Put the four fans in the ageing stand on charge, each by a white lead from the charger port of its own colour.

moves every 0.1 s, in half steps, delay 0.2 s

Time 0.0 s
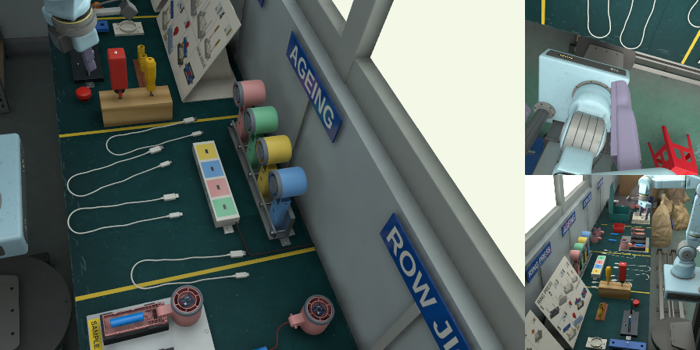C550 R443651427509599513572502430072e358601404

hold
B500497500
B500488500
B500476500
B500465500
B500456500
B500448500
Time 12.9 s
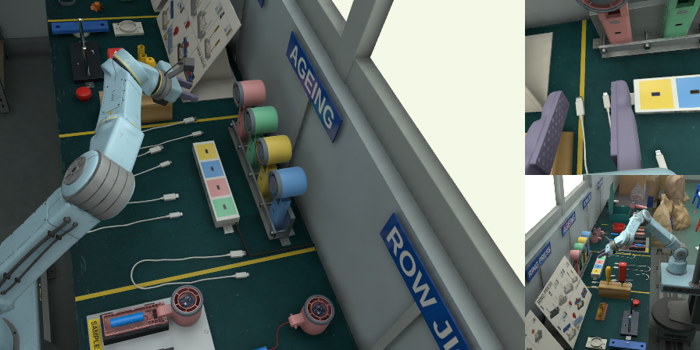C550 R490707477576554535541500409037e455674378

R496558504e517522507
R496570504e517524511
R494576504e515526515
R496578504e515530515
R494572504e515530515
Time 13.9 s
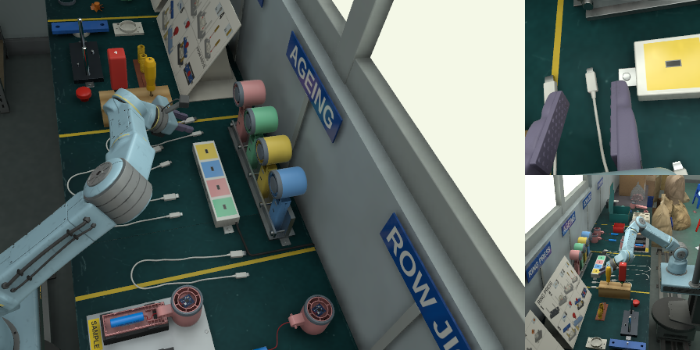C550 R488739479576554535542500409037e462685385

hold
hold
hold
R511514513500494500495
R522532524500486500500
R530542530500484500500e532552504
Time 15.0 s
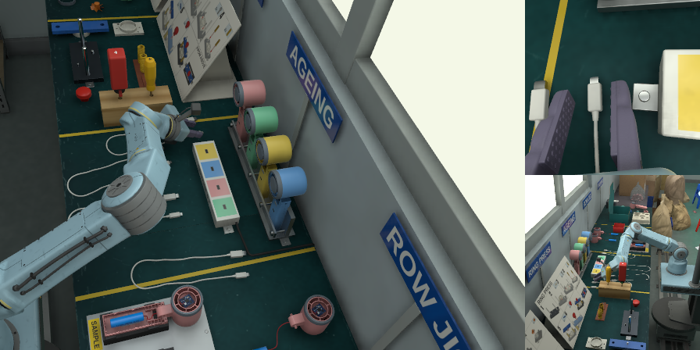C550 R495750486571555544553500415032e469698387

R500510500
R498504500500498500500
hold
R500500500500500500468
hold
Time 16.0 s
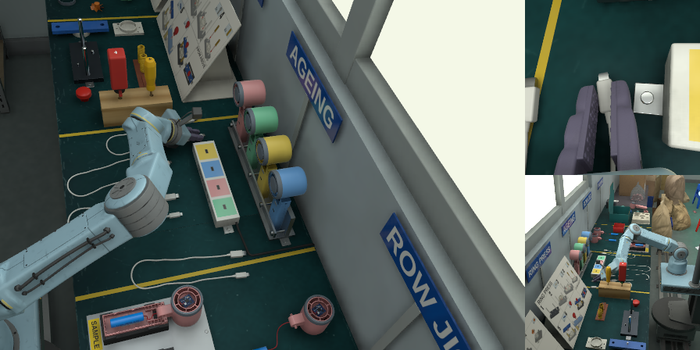C550 R495753487571554545554500416012e469699387

hold
R500480500
R502456500e495482492
R504438498500504500500
R512436495500508500500
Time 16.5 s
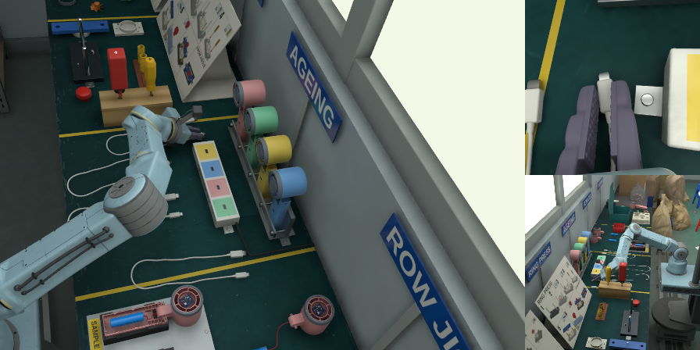C550 R495748487571554545554500416011e469697386

R520448493500516500500
R533468488500526502500
R539484489500528500500
R543490491500526500500e494512523
R550498502500518500500e501526520
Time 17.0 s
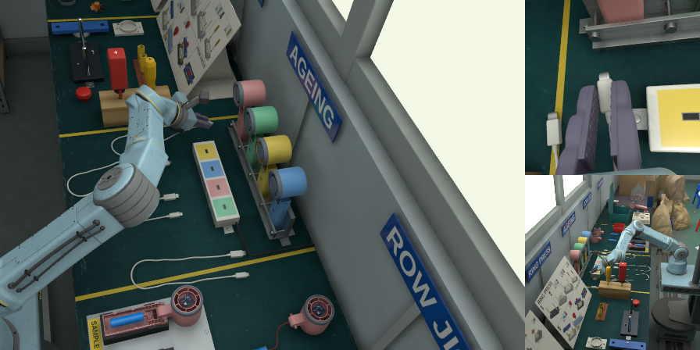C550 R502736484577555532538500408011e464691388

R553504510
R543504513500502500500
R533502510
R519502507
hold
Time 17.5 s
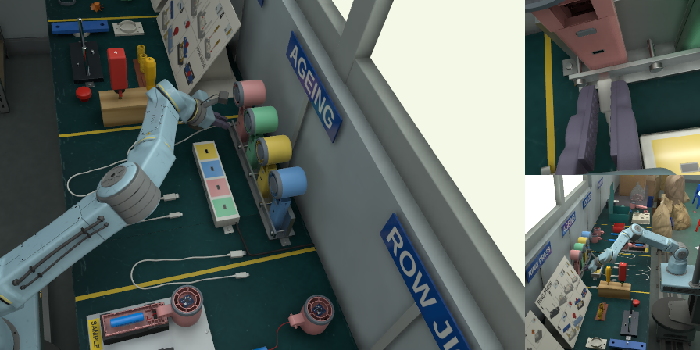C550 R514736486579555526530501405011e465698393

hold
hold
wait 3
R504500504
R511500507500498502500
R513500507
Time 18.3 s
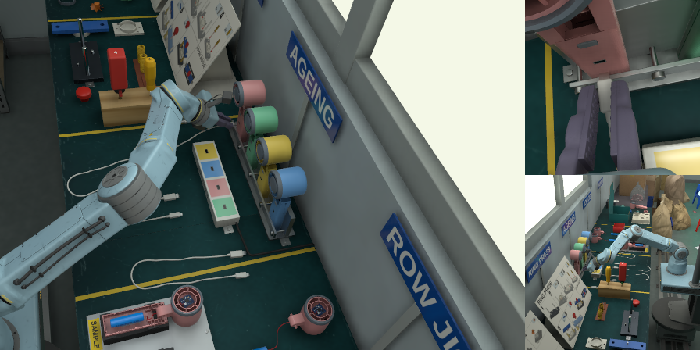C550 R515737487580555526530500405011e465699393

R514500505
R519500509
R525502508
R523502506
hold
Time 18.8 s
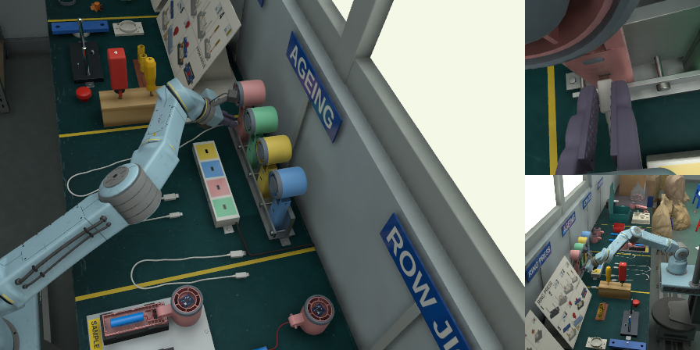C550 R518736488578556526531501405011e465701395

R516502505502500498500
hold
hold
R508502501
R502502498
R500502498
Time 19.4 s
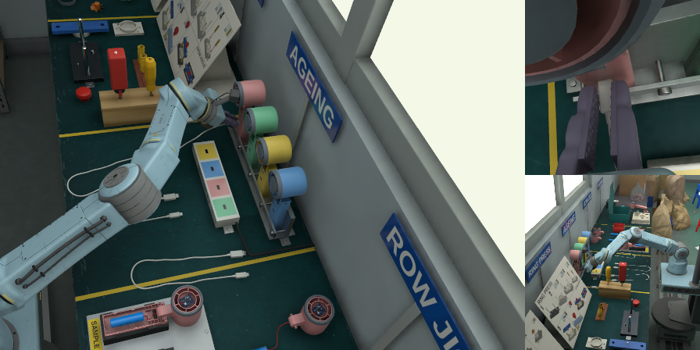C550 R518736489578556527532501405011e465701395

hold
hold
R500500500500500500510
R502500500500500500515
hold
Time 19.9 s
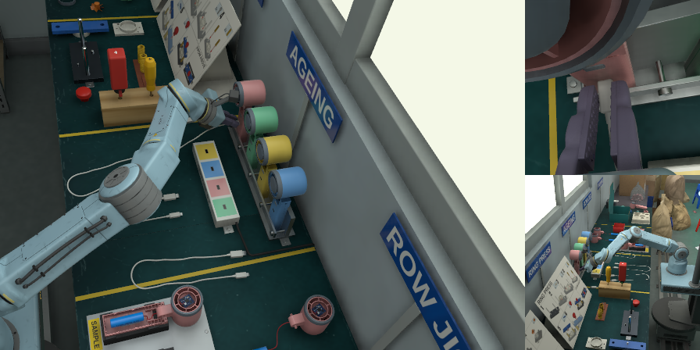C550 R518736489579555527532501405012e465701394

hold
hold
R498500498
R487490493
R477478488e501480486
R459464481e496464476
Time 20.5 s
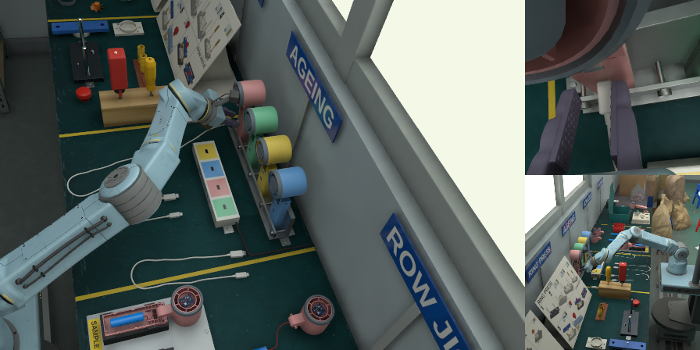C550 R518736488579555527532501405027e465700394

R446460472e490448469
R433470459498496500500e491440455
R430492447498492500500e496442442
R427504437500490500500e495444436
R427512435500488500500e492448438
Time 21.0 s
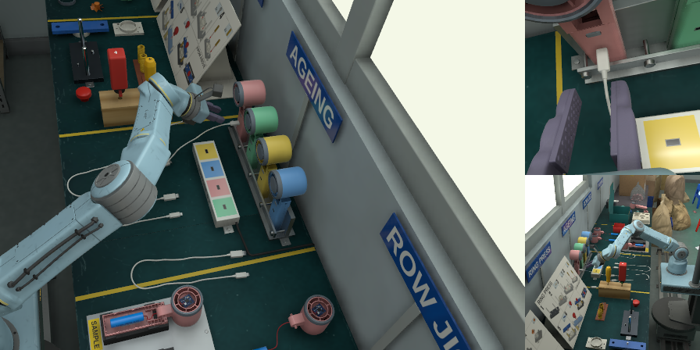C550 R504729480578555529534501406027e463686383

R429516435500488500500e490452443
R427516435500488500500e486456447
R427516433498488500500e482458449
R429516433498488500500e479460453
R436518441500490500500e481466463
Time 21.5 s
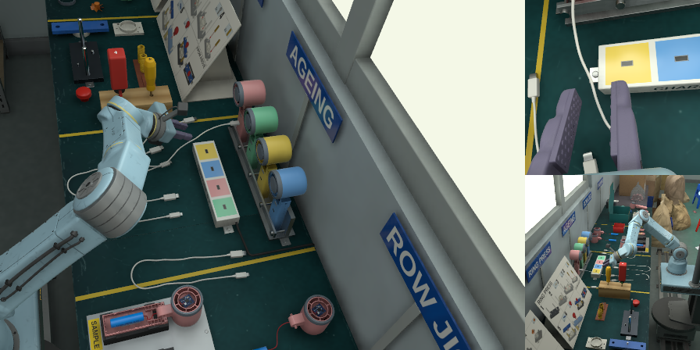C550 R484732463575554538544501410027e460673367

R444522450500492500500e484476475
R464528469e495492492
R481528487e502506506
R496520500
hold
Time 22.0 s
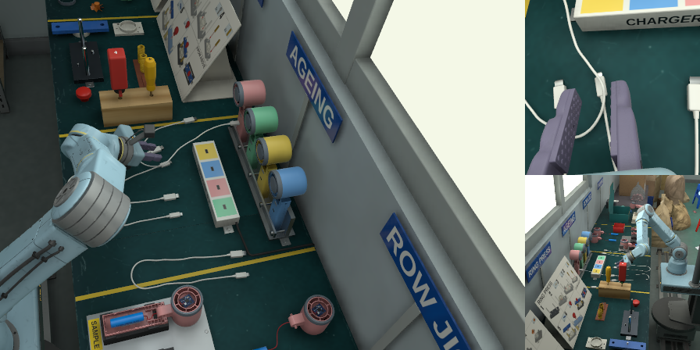C550 R470738450572554543551500414027e457668362

R500500500
hold
hold
hold
R509516513500496500497
R518532525500494500500
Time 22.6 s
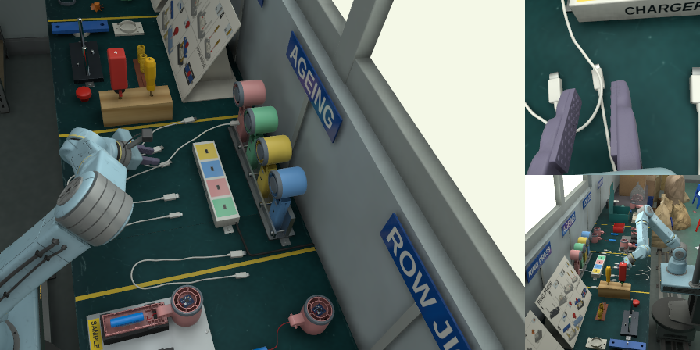C550 R470739450572554543551500414027e457669363

R524542532500494500500
R522542532500494500500e536550525
R516536525e529542518
R509526511500498500500
R500520504
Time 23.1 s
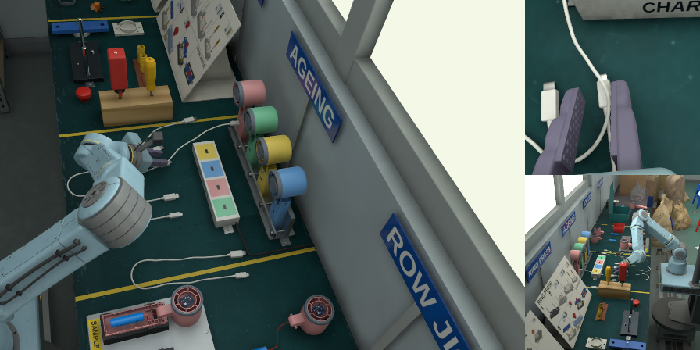C550 R475749457570555546555500416024e465680369

R500518502
R500512500
hold
hold
R500500500500500500477
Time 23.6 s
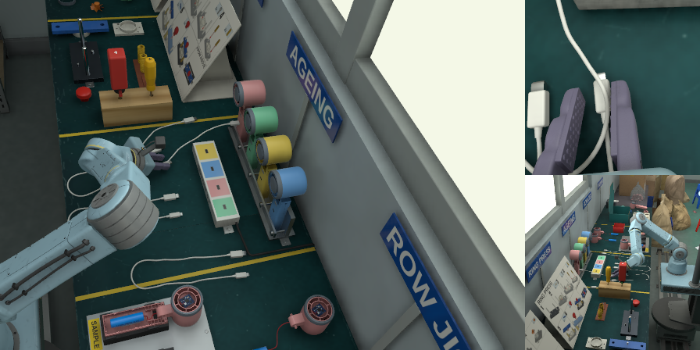C550 R476753458570555546555500417024e467683370

hold
hold
hold
hold
hold
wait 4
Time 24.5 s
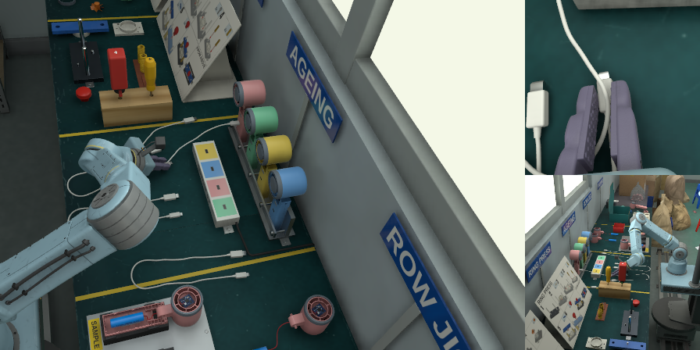C550 R476753458570555546555500417012e467683370

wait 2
R500498500500500500510
R500498500500500500508
R500500500
hold
R500498500
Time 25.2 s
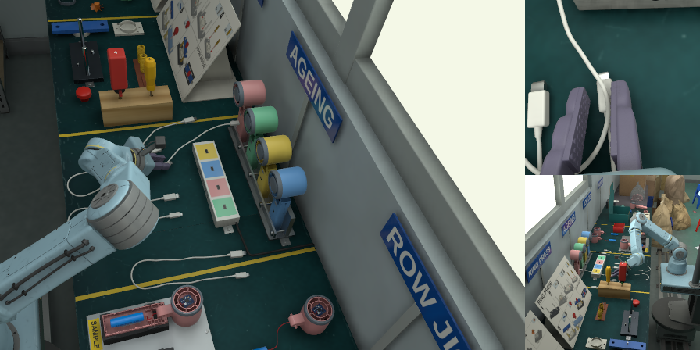C550 R476753458570555546555500417020e467682370

R502494500
R502492498
R500492498
R500494500
hold
R500498500
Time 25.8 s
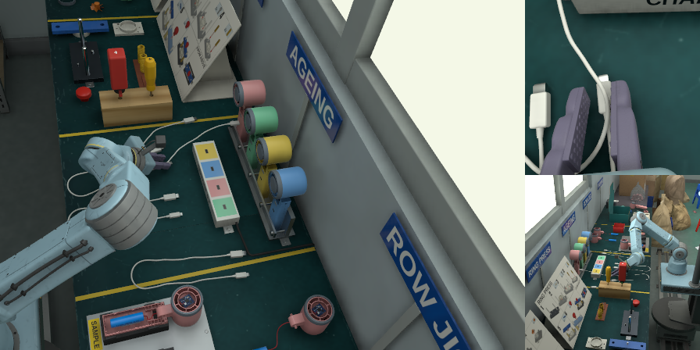C550 R476751458570555546555500417020e466681369

R500498500500500500481
R500500500
hold
hold
hold
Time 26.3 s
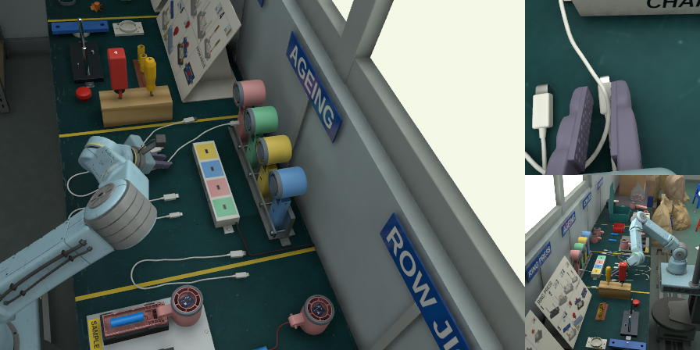C550 R476751458570555546555500417006e466681369

hold
hold
hold
R499480508
R499464520e490486501
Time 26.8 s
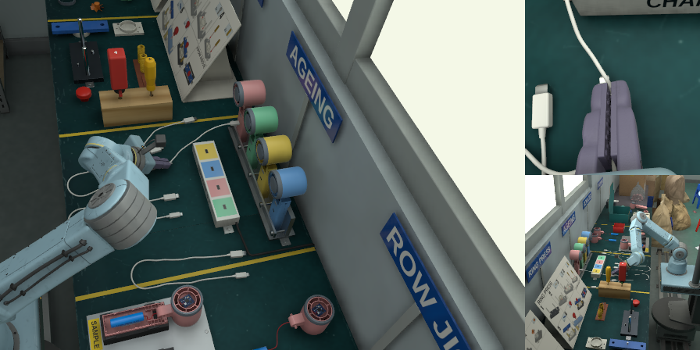C550 R476751458570555546555500417002e466681369

R497468540e493500519
R498486558
R497496568
R497500568e496526552
R496506558e499530546
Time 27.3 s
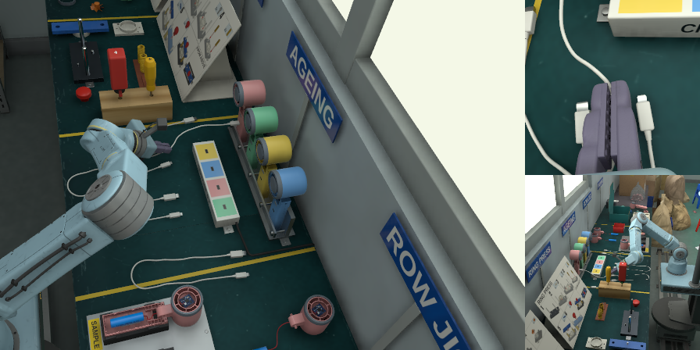C550 R475745470570555546555500417002e463682377

R499512542
R498518524
R499526510
R500528504
R500528500
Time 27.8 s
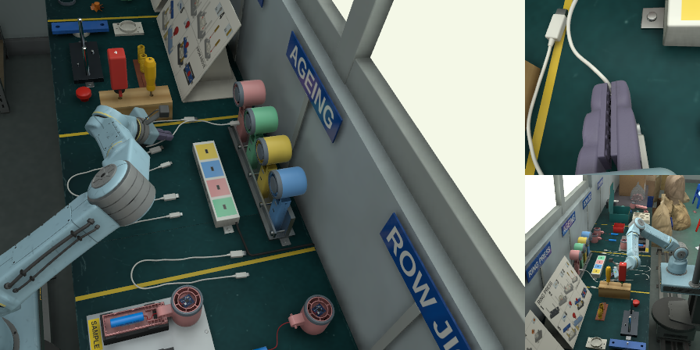C550 R475749480570555546555500417002e463688386

R500516500
R500504500
hold
hold
R500500500500500500512
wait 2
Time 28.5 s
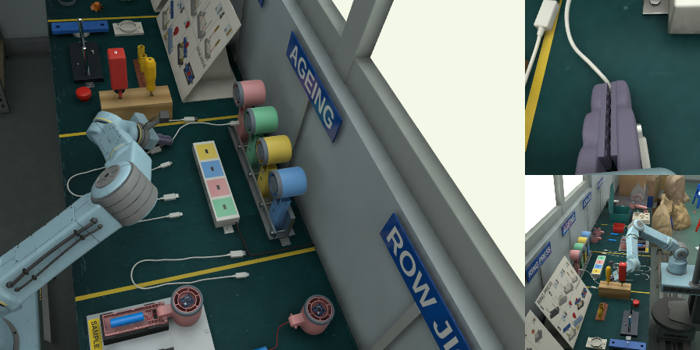C550 R475753480570555546555500417002e464690387

hold
R500490500
R500476498e499490488
R499466488
R500466476
